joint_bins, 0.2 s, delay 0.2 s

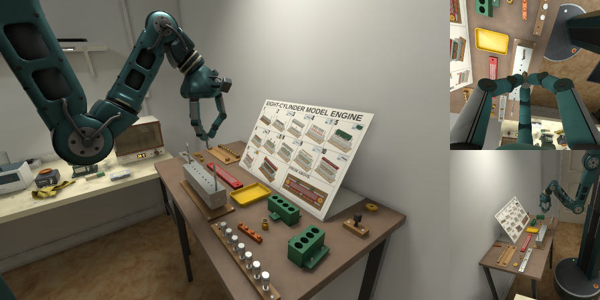R joints 27 2 139 -19 -104 -161, 332 -168 244, 0 0 -100, -55 83 0, 10, tips 0 -12 152, 12 7 152, -13 7 152. Torso joints 821. Base. Camera -116 -415 395, 85 38 -37, 38 -92 -7

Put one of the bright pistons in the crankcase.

125 115 103 127 165 140 0 128 128 128 128 128 128 128 128 128 128 128 128 128
